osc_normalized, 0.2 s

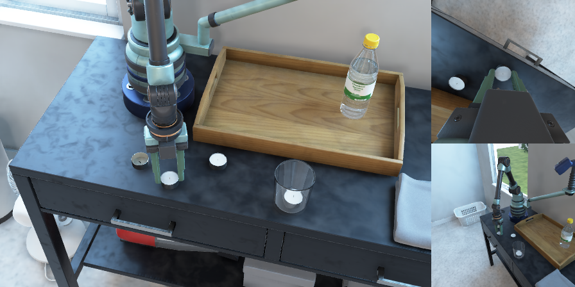R 256 109 784, 0 0 -100, 39 -92 0, 37. Camera 946 378 1673, -66 -16 -73, -25 97 1

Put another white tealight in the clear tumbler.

[-0.002, 0.000, 0.036, 0.000, 0.000, 0.000, 0.23]
